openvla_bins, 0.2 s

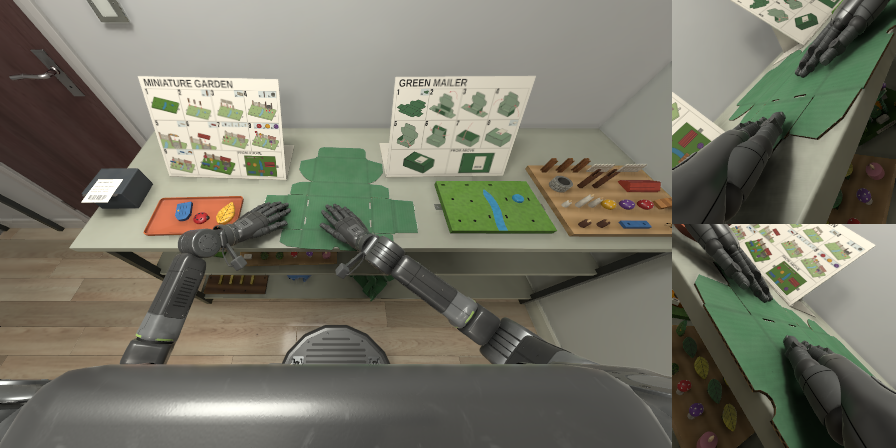R 15 46 717, -17 28 94, -50 -85 16, 30, tips 55 104 74, 26 144 97, 4 155 100, -18 145 97, -39 121 88. L -212 35 721, 18 33 93, -59 79 -16, 30, tips 56 -104 75, 26 -143 97, 5 -155 100, -18 -145 97, -40 -123 85. Base. Head 0 55. Camera 1382, 0 -55 -84

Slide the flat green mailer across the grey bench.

129 132 131 124 130 128 75 128 128 128 128 129 127 128 128 128 128 128 128 128 128 128 127 132 131 126 126 129 75 128 128 128 128 127 127 128 128 128 128 128 128 128 128 128 128 128 128 128 128
